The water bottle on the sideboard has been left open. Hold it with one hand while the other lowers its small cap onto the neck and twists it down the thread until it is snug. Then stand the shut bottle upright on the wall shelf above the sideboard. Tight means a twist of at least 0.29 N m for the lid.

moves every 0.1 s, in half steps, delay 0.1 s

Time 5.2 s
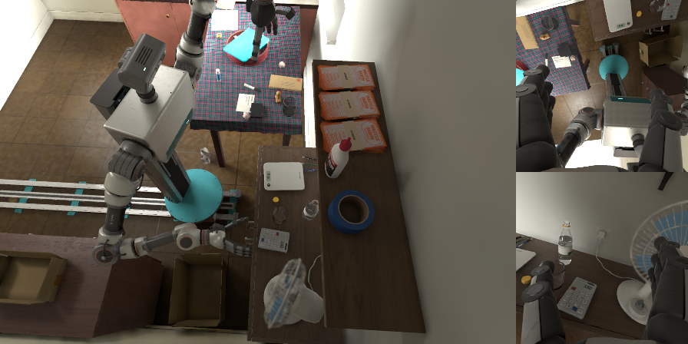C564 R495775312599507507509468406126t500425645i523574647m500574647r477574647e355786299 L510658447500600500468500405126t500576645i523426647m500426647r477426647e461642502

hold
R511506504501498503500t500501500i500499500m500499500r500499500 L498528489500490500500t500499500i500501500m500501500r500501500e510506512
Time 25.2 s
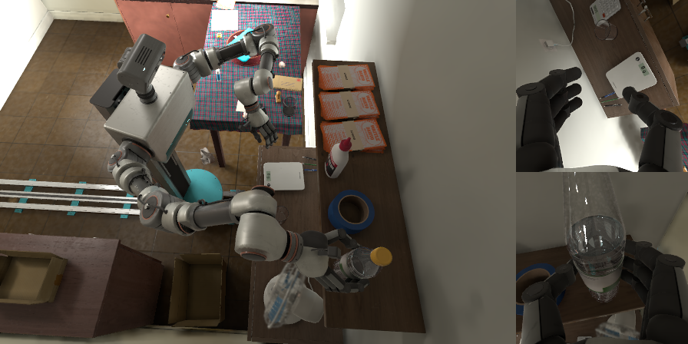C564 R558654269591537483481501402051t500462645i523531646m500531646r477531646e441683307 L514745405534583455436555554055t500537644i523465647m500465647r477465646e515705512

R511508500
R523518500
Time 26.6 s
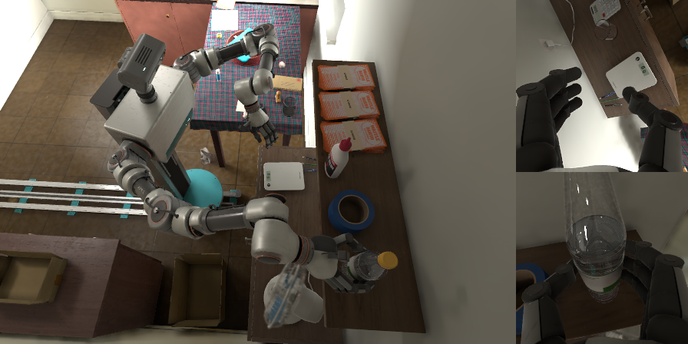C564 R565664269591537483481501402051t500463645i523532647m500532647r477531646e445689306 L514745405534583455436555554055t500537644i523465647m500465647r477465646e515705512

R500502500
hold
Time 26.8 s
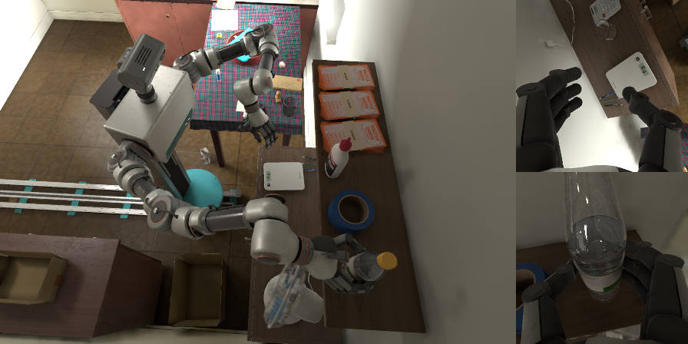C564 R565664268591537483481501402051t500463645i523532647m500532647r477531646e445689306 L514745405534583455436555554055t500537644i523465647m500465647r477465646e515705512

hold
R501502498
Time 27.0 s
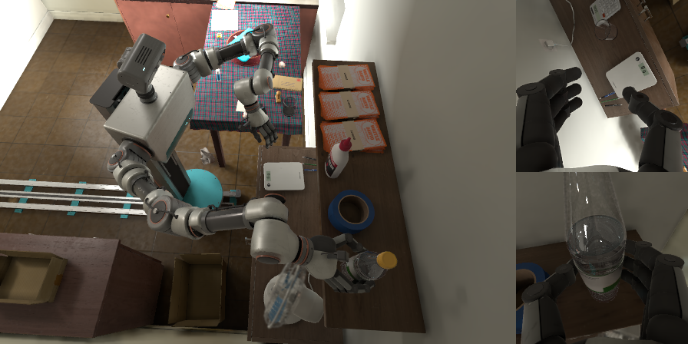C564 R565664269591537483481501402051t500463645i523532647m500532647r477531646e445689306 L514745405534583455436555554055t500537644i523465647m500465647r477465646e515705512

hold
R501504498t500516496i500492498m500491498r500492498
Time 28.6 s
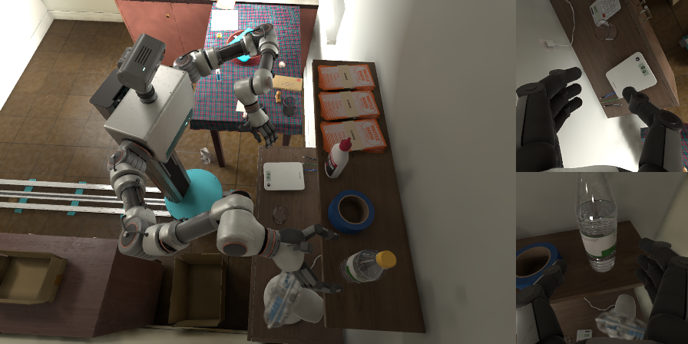C564 R545662272591537482481501402094t500444645i523555647m500555647r477555647e425693289 L514745405534583455436555554055t500537644i523465647m500465647r477465646e515705512

R439490513e448502478
R453492510
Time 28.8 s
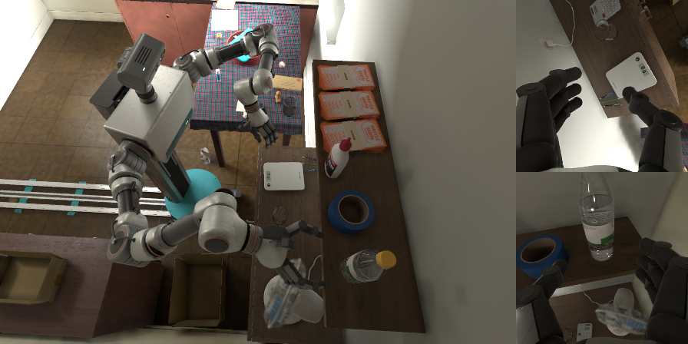C564 R537660274591537482481500402094t500443644i523555646m500555647r477555647e418694285 L514745405534583455436555554055t500537644i523465647m500465647r477465646e515705512

R474496505
hold
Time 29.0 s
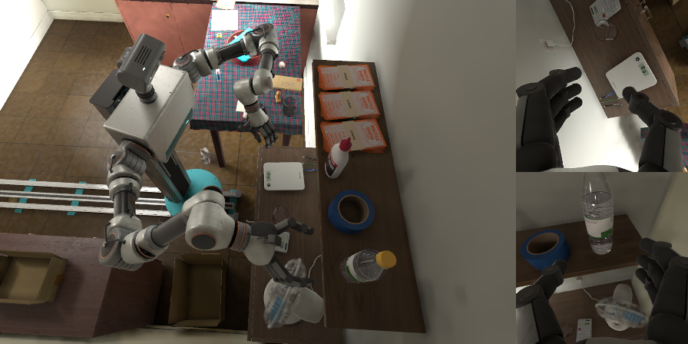C564 R531660275591537482481500402094t500443644i523555646m500555647r477555647e414694283 L514745405534583455436555554055t500537644i523465647m500465647r477465646e515705512

hold
hold
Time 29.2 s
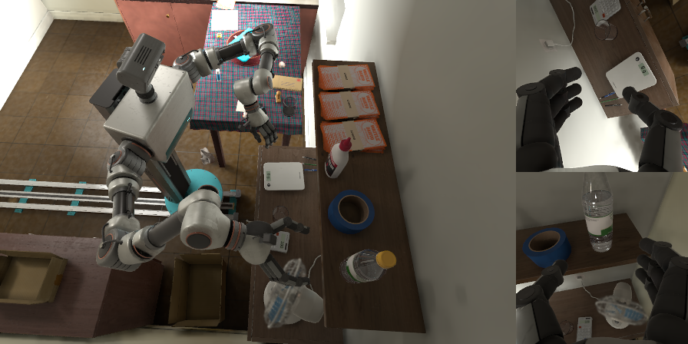C564 R530659275591537483481500402094t500443644i523555646m500555647r477555647e413694283 L514745405534583455436555554055t500537644i523465647m500465647r477465646e515705512

hold
hold
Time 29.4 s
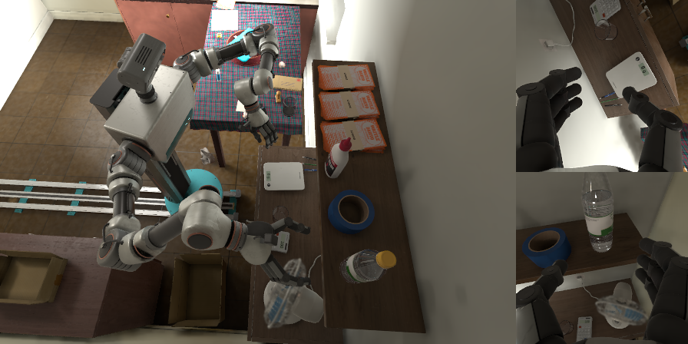C564 R531659275591538483481500402094t500443644i523555646m500555647r477555647e413694283 L514745405534583455436555554055t500537644i523465647m500465647r477465646e515705512

hold
hold
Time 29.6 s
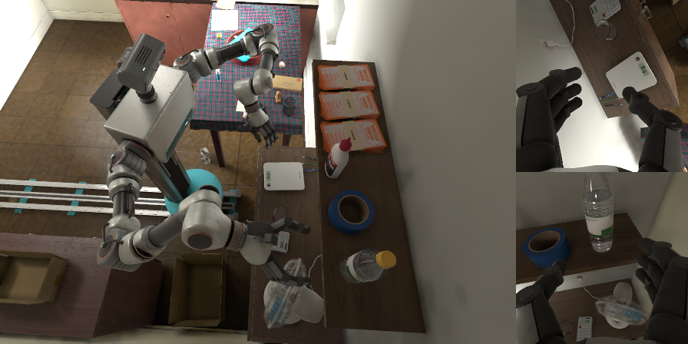C564 R530659275591538483481500402094t500443644i523555646m500555647r477555647e413694283 L514745405534583455436555554055t500537644i523465647m500465647r477465646e515705512

hold
hold
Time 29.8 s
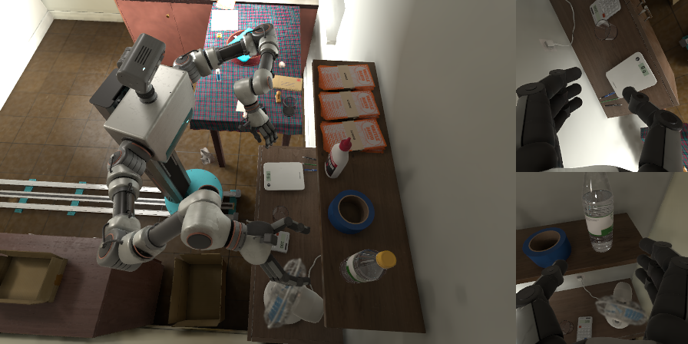C564 R530659275591538483481500402094t500443644i523555646m500555647r477555647e413694283 L514745405534583455436555554055t500537644i523465647m500465647r477465646e515705512

hold
hold
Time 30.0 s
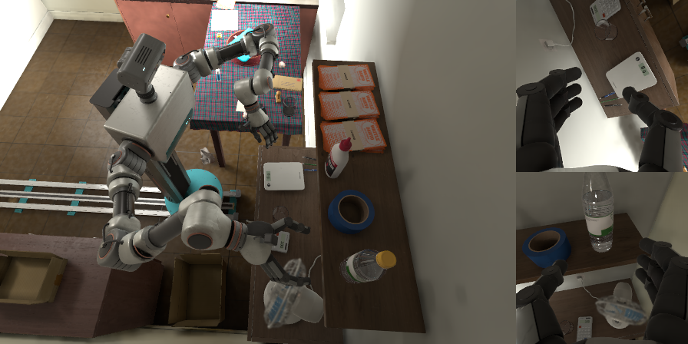C564 R531659275591538483481500402094t500443644i523555646m500555647r477555647e413694283 L514745405534583455436555554055t500537644i523465647m500465647r477465646e515705512

hold
hold
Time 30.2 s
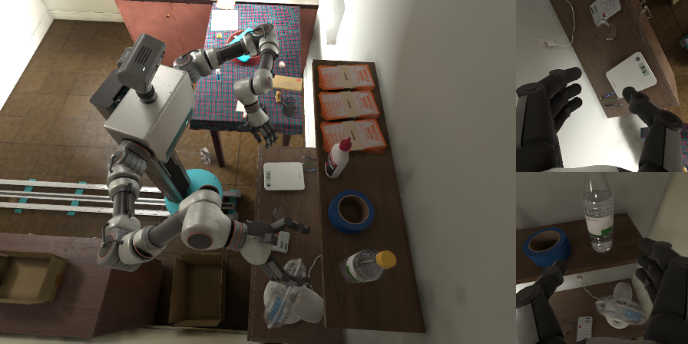C564 R531659275591538483481500402094t500443644i523555646m500555647r477555647e413694283 L514745405534583455436555554055t500537644i523465647m500465647r477465646e515705512

hold
hold
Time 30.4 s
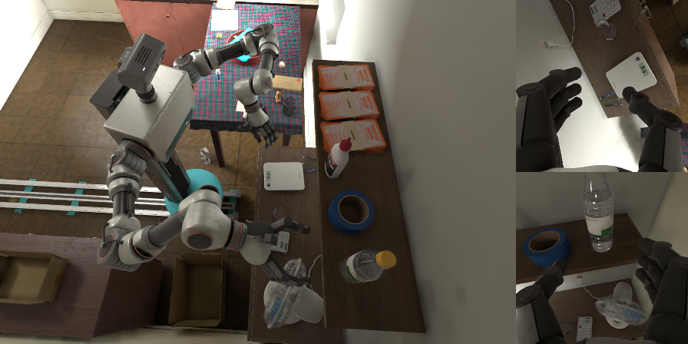C564 R530659275591538483481500402094t500443644i523555646m500555647r477555647e413694283 L514745405534583455436555554055t500537644i523465647m500465647r477465646e515705512

done
